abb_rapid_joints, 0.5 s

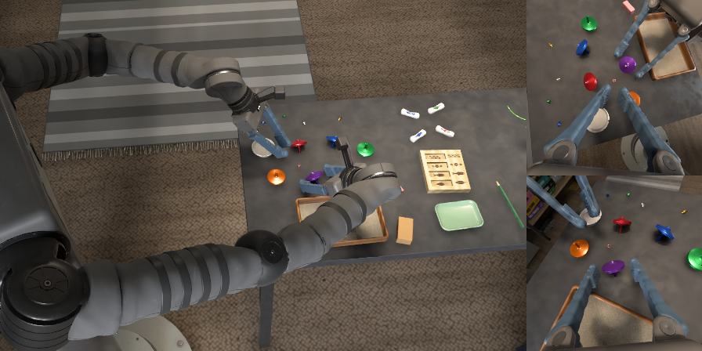R joints 67 8 -67 27 -100 91 -118, 673 -28 21, -11 68 -73, 99 14 -1, 63. L joints 51 32 -58 98 -150 78 -12, 624 65 67, 42 -40 -82, -69 -72 0, 15. Camera 154 -674 1235, 28 49 -83, 88 -48 1
T_ROB_R: MoveAbsJ [67.2,8.2,-67.3,27.0,-99.6,90.5,-118.2], vmax, fine, tool0;
T_ROB_R: g_MoveTo 62.5;
T_ROB_L: MoveAbsJ [50.7,32.0,-58.3,97.7,-149.9,78.4,-11.9], vmax, fine, tool0;
T_ROB_L: g_MoveTo 15.5;

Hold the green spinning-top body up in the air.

T_ROB_R: MoveAbsJ [66.6,17.1,-63.4,43.5,-99.7,83.1,-99.3], vmax, fine, tool0;
T_ROB_L: MoveAbsJ [50.7,32.0,-58.3,97.7,-149.8,78.4,-12.0], vmax, fine, tool0;
